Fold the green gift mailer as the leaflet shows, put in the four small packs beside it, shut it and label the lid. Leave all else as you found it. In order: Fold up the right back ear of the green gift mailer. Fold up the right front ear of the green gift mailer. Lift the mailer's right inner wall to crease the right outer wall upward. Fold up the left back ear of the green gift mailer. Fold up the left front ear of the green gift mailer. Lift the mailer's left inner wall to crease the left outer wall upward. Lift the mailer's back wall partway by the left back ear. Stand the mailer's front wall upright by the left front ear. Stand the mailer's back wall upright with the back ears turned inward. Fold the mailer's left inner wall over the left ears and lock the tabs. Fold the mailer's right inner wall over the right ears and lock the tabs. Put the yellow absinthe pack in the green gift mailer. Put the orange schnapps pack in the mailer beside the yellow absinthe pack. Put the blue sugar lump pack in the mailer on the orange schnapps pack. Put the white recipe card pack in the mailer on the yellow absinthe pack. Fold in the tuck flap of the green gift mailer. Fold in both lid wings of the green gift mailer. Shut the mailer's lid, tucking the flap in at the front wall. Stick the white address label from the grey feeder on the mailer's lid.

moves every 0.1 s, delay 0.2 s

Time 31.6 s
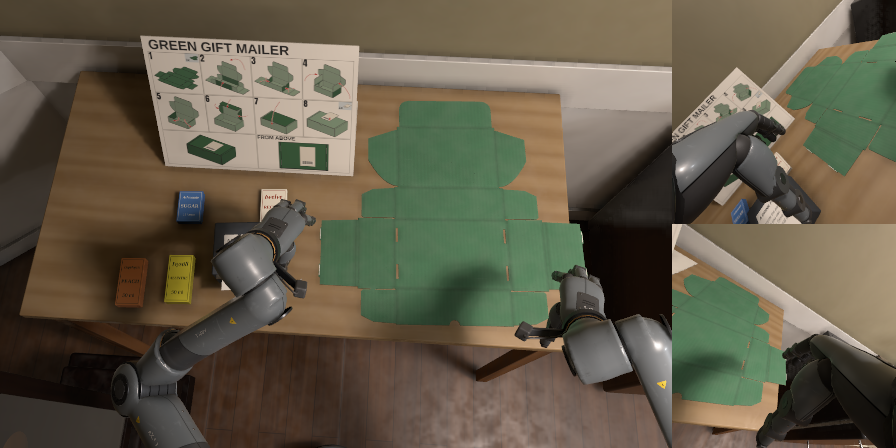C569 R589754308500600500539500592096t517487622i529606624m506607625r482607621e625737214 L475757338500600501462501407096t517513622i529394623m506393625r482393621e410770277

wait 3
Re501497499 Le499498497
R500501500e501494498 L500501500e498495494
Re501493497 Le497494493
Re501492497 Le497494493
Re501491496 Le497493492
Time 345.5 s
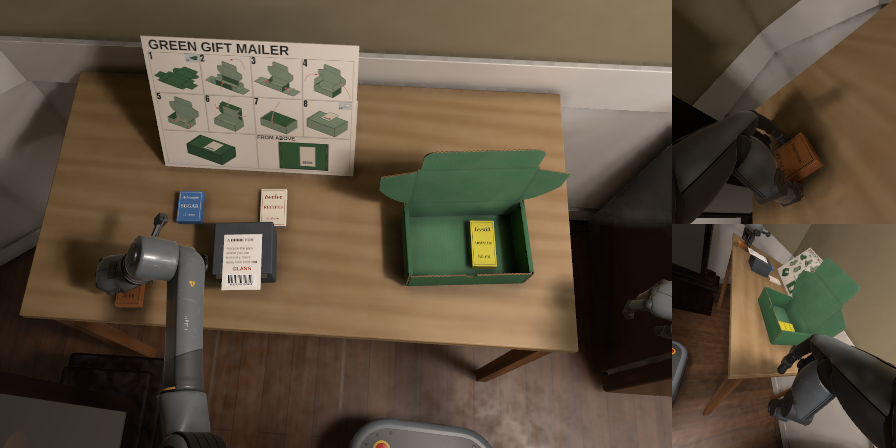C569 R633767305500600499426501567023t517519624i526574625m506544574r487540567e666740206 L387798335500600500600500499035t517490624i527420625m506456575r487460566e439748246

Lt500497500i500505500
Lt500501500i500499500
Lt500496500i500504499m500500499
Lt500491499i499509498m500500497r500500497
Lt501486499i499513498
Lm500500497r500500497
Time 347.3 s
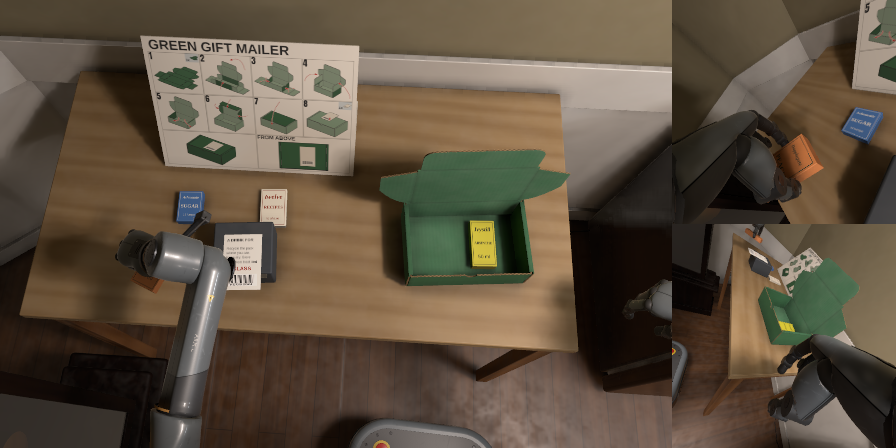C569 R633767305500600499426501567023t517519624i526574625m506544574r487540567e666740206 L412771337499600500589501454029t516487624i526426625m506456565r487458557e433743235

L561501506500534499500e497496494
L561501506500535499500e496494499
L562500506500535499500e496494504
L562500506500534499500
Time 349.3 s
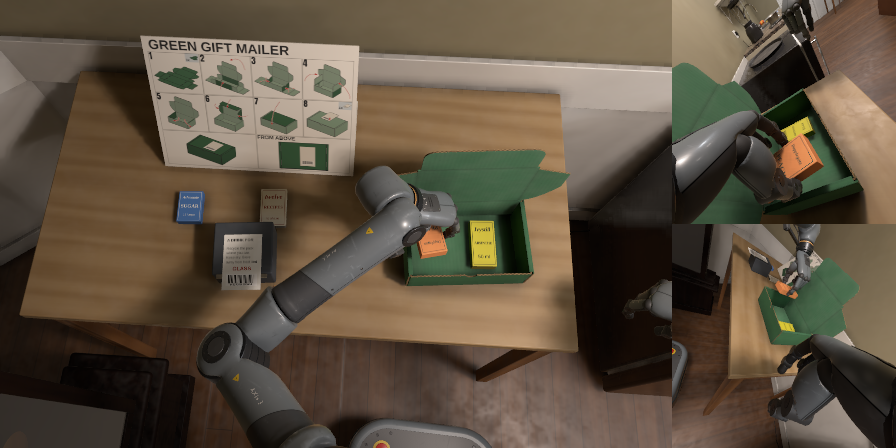C569 R633767305500600499426501567023t517519624i526574625m506544574r487540567e666740206 L543772350499600500401499487030t517487623i526426625m506455564r486457557e457739287

Lt501486499
R498499500
hold
R501501500
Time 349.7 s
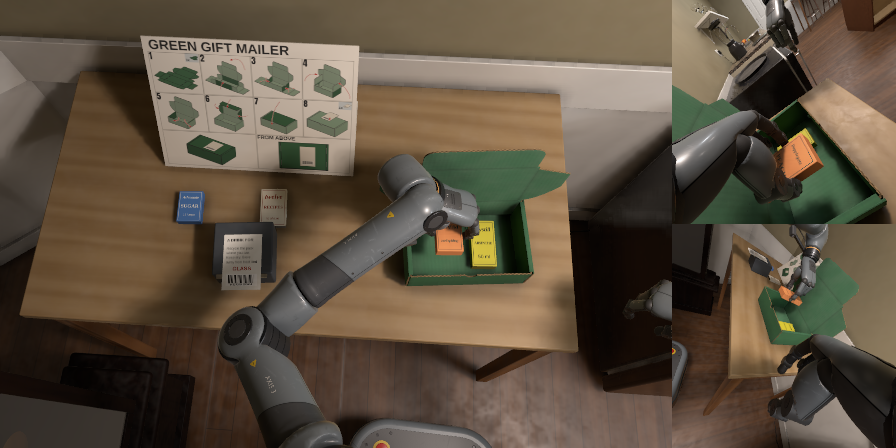C569 R633767305500600499426501567023t517519624i526574625m506544574r487540567e666740206 L549772350500600500400500498030t517487624i526426625m506455564r486457557e462739291

L501500500
hold
R500499500
hold
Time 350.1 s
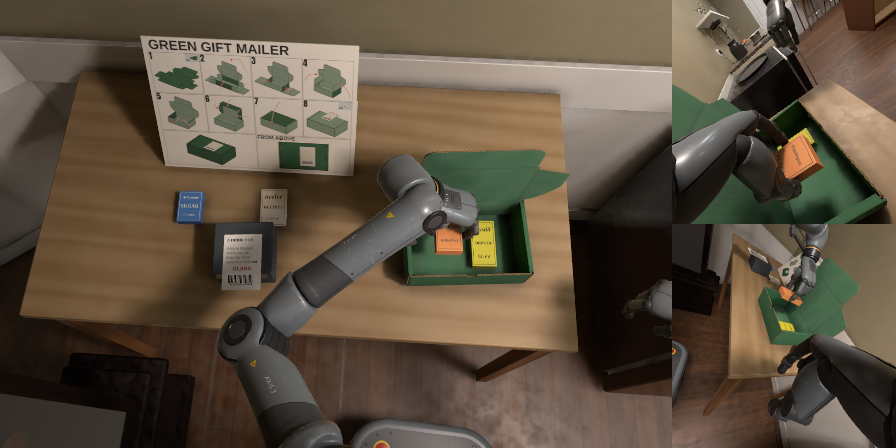C569 R633767305500600499426501567023t517519624i526574625m506544574r487540567e666740206 L549772350500600500400500498030t516487624i526426625m506455564r486457557e462739291

hold
L500517500
L500534500
L499540499
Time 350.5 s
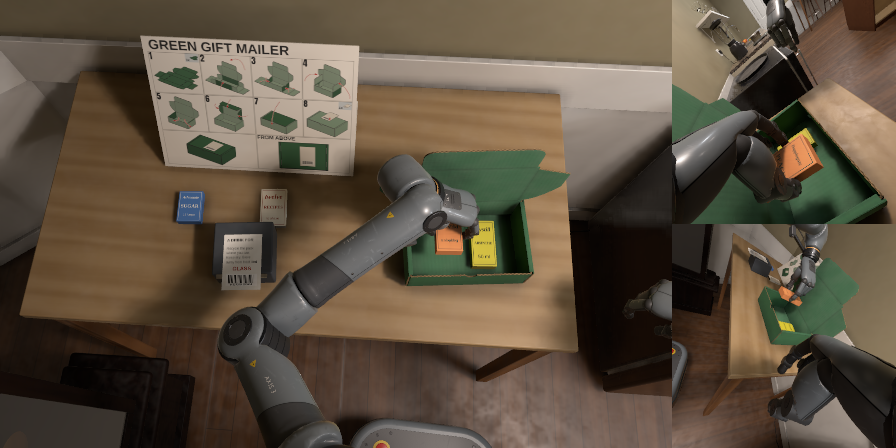C569 R633767305500600499426501567023t517519624i526574625m506544574r487540567e666740206 L549772351500600501400500498029t516487624i526426625m506455564r486457557e462739291

L499537500
L500533500
L501529499
L500522499
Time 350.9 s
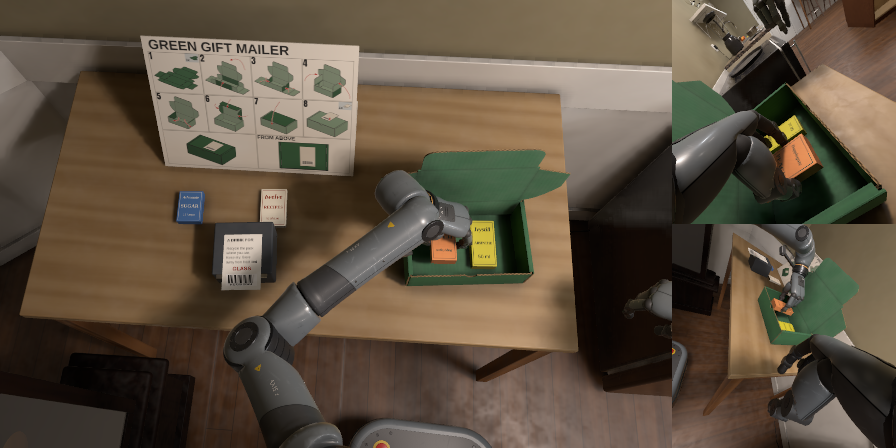C569 R633767305500600499426501567023t517519624i526574625m506544574r487540567e666740206 L549789351500600500400500498029t516487624i526426625m506455564r486457557e464744288

L499515500
L500507499
hold
Lt504486498
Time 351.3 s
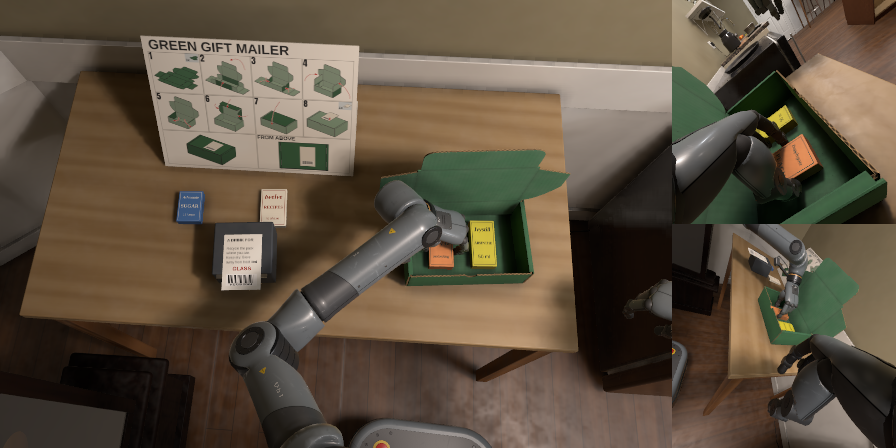C569 R633767305500600499426501567023t517519624i526574625m506544574r487540567e666740206 L549797351500600500400500498030t516487624i526426625m506455564r486457557e465747286

L500502500
R500500500 Lt503490499i499510498
Lt501496500i500503499
Lt499500500i500499500
Lt499501500i500499500
Lt500502500i500498500
Lt500502500i500498500
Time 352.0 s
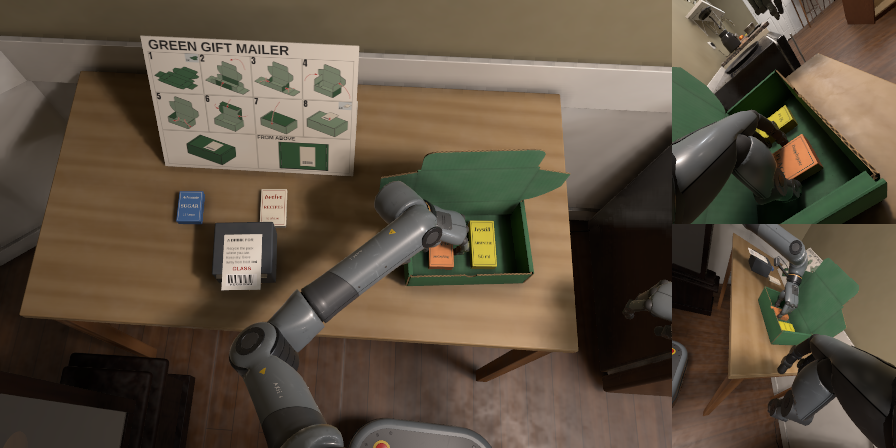C569 R633767305500600499426501567023t517519624i526574625m506544574r487540567e666740206 L549797350500600501400500498031t516488624i526425625m506455564r486457557e465747286

Lt501505500i501493500m500500502r500501502
Lt501509500i501488500m500501505r500501505
Lt501513500i502484500m500500506r500501505
Lt500516500i501483500m500500506r500501505
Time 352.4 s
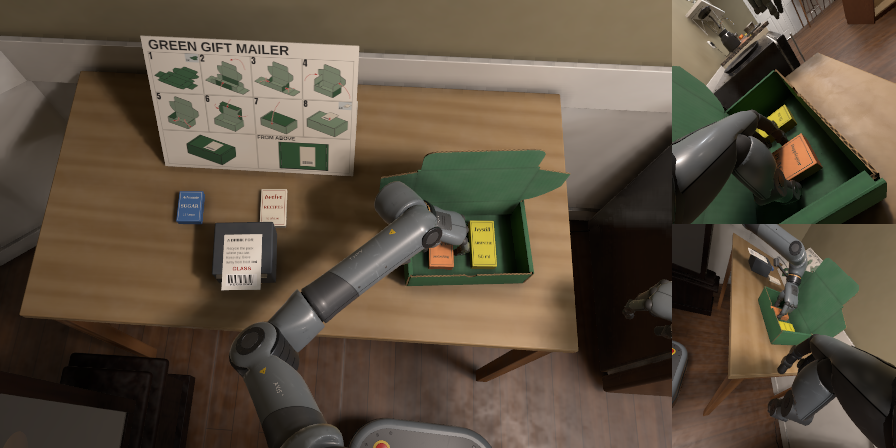C569 R633767305500600499426501567023t517519624i526574625m506544574r487540567e666740206 L549798350500600500400500498035t516490624i526422625m506455564r486457557e465747286

Lt500516498i501486499m500500506r500501505
Li501489499r500501504
Lt501504499m500500503r500501503
hold
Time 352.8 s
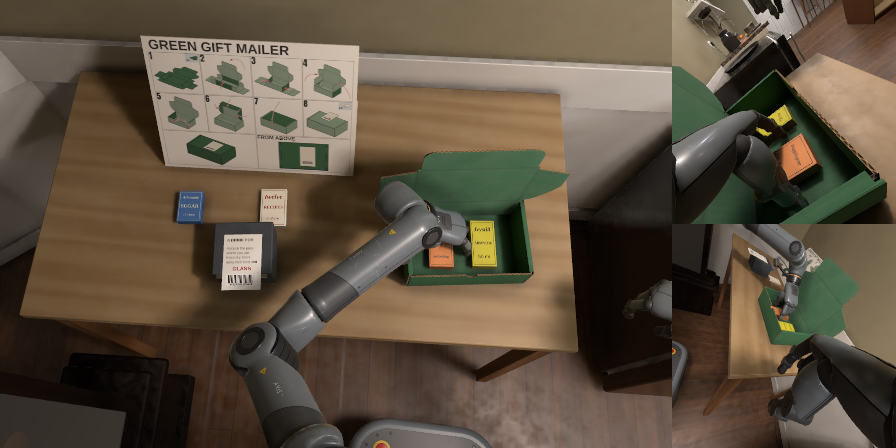C569 R633767305500600499426501567023t517519624i526574625m506544574r487540567e666740206 L549798350500600500400500498064t516509623i528401625m506456572r487459563e465747286

hold
Li500499500
Li500498499
hold
Li500499500
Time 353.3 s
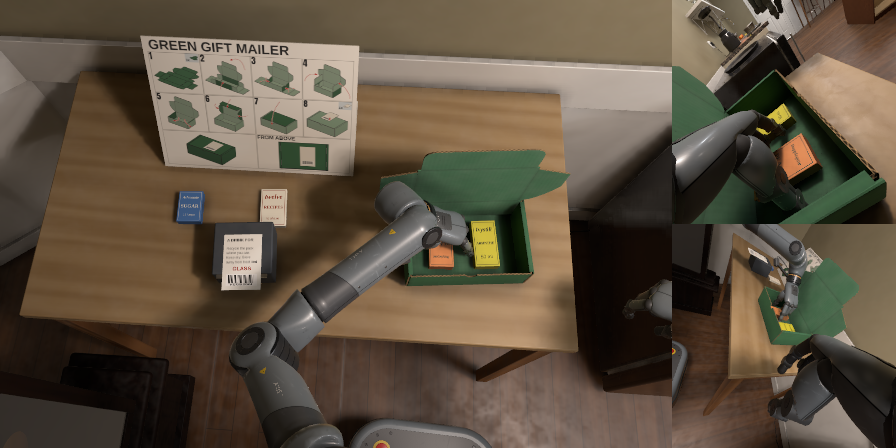C569 R633767305500600499426501567023t517519624i526574625m506544574r487540567e666740206 L549798350500600500400500498070t517513622i529396624m506456575r487460566e465747286

Li500498499
L500496500
L500479500
L499460500
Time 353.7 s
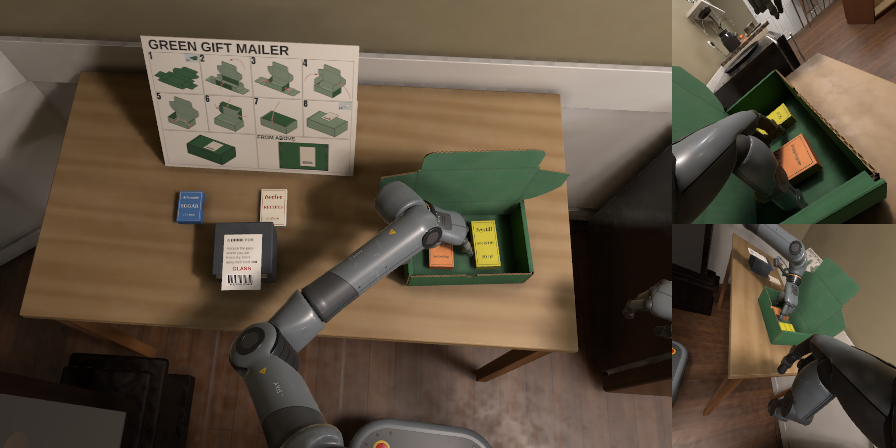C569 R633767305500600499426501567023t517519624i526574625m506544574r487540567e666740206 L549798350500600500400500498070t517513622i529395624m506456575r487460566e465747286

L494447500500499500500
L485445500
L466458500499498501500
L448476500499496500500
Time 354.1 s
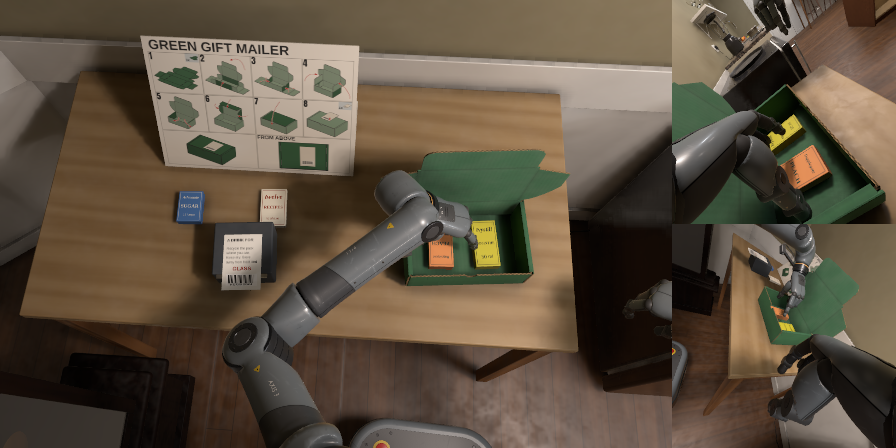C569 R633767305500600499426501567023t517519624i526574625m506544574r487540567e666740206 L548783350500600501400500497070t517512622i529395623m506456575r487460566e462743288

L437491500499495500500
L434498500499495500500
L435501501499494500500
L435501503499492500500
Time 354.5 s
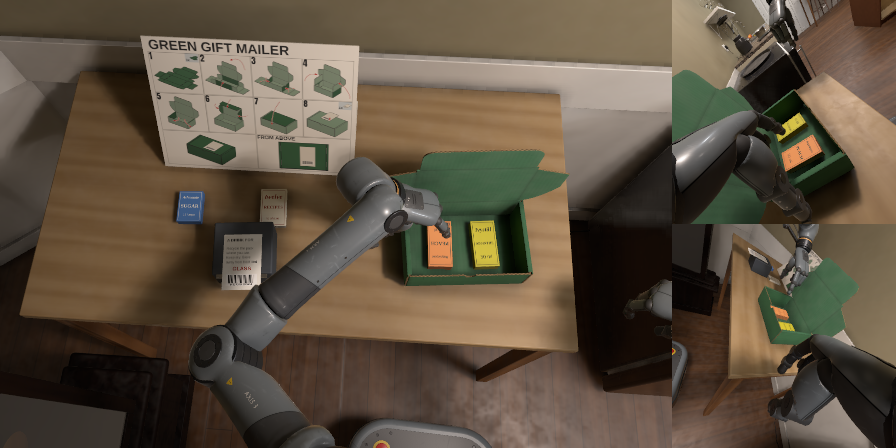C569 R633767305500600499426500567023t517519624i526574625m506544574r487540567e666740206 L528770350500600501400500492070t517512622i529395623m506456575r487460566e450737282

L436501506499487501500
L436501510500482501500
L437501514500476501500
L438501517500472500500
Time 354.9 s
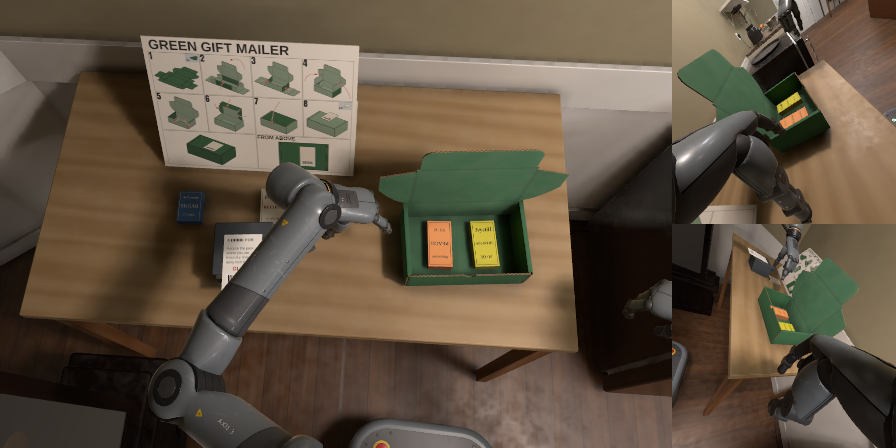C569 R633767305500600499426500567023t517519624i526574625m506544574r487540567e666740206 L501771352500600500402500479070t517512622i529395623m506456575r487460566e437732270

L439500518500470500500
L438500518500470501500
L438500518500470501500
L438500518500470501500
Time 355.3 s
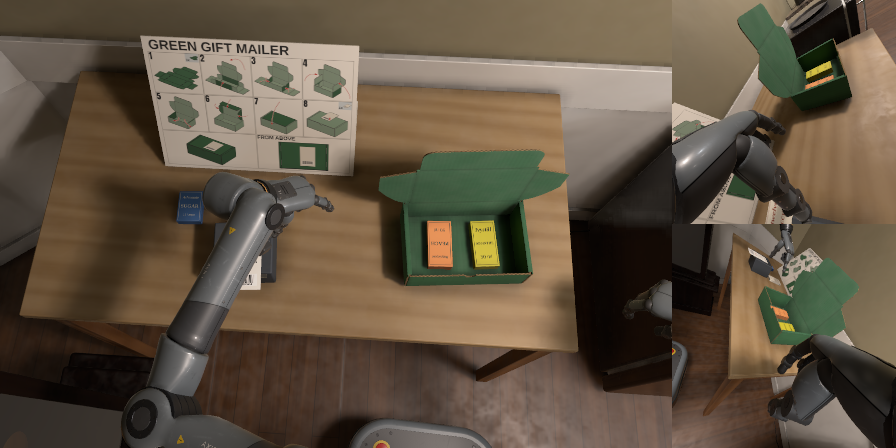C569 R633767305500600499426500567023t517519624i526574625m506544574r487540567e666740206 L474771358501600500418501443070t517512622i529395623m506456575r487460566e431728260

L438500519500470501500
L438501519500470501500
L439501519500470501500
L441504518501471501500
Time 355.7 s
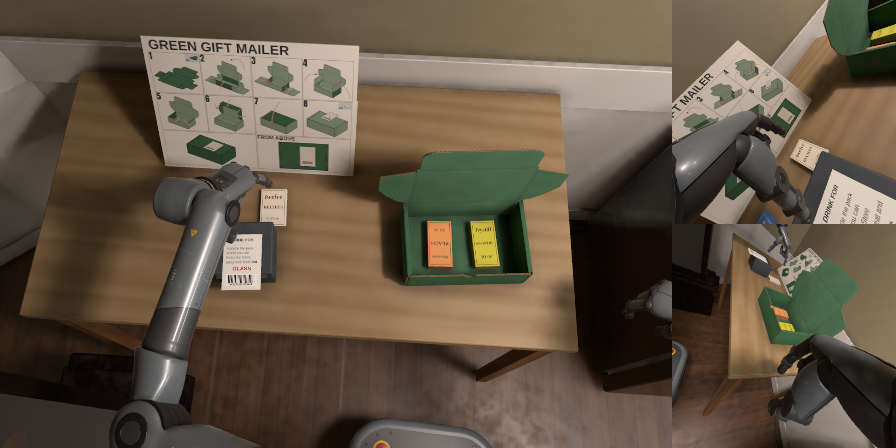C569 R633767305500600499426500567023t517519624i526574625m506544574r487540567e666740206 L447771366501600500451500413070t517512622i529395623m506456575r487460566e429726257

L451519515501475501500
L465532511500482501500
L482525506500490501500
L495510502
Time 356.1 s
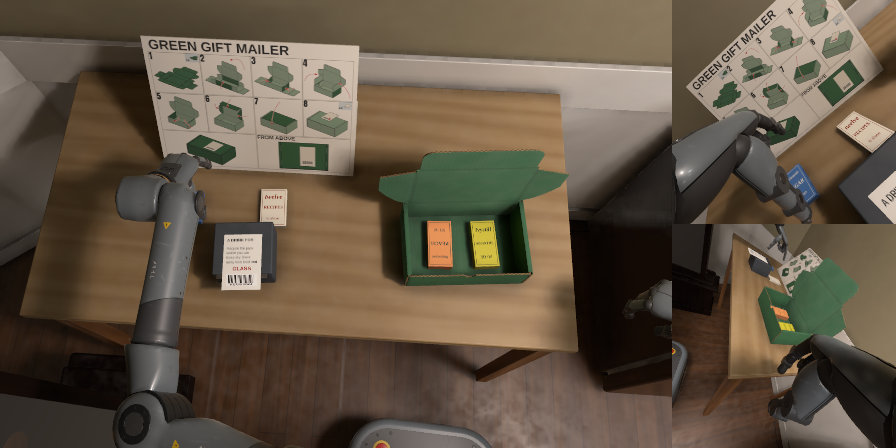C569 R633767305500600499426500567023t517519624i526574625m506544574r487540567e666740206 L422774373501600500490500400070t517512622i529395623m506456575r487460566e430726260

hold
hold
hold
hold
